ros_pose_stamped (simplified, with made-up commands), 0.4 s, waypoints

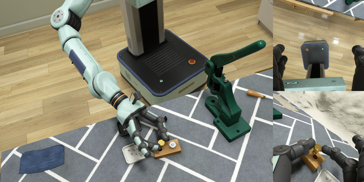R 747 -565 68, 96 17 -22, 24 -89 38, 50, tips 0 -18 175, 15 91 178, -15 18 176. L 525 -86 380, 0 0 -100, 0 -100 0, 152, tips 0 92 177, 15 -91 178, -15 -91 178. Camera 1074 -784 811, -56 28 -78, 57 81 -11
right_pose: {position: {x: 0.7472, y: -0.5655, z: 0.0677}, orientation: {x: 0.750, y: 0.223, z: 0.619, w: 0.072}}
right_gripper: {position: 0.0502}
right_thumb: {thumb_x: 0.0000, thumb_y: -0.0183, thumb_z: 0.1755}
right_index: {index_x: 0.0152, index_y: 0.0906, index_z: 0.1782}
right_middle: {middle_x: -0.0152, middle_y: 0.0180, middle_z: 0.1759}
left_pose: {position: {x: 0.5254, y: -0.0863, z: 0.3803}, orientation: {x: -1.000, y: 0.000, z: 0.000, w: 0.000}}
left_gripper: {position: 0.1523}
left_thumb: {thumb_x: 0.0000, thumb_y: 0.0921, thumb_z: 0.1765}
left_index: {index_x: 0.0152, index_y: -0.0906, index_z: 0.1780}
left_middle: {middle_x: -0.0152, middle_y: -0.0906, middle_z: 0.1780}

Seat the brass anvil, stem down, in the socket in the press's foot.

right_pose: {position: {x: 0.7152, y: -0.4255, z: 0.0730}, orientation: {x: 0.771, y: 0.141, z: 0.606, w: 0.134}}
right_gripper: {position: 0.0353}
right_thumb: {thumb_x: 0.0000, thumb_y: -0.0118, thumb_z: 0.1732}
right_index: {index_x: 0.0152, index_y: 0.0905, index_z: 0.1783}
right_middle: {middle_x: -0.0152, middle_y: 0.0089, middle_z: 0.1733}
left_pose: {position: {x: 0.5254, y: -0.0860, z: 0.3803}, orientation: {x: -1.000, y: 0.000, z: 0.000, w: 0.000}}
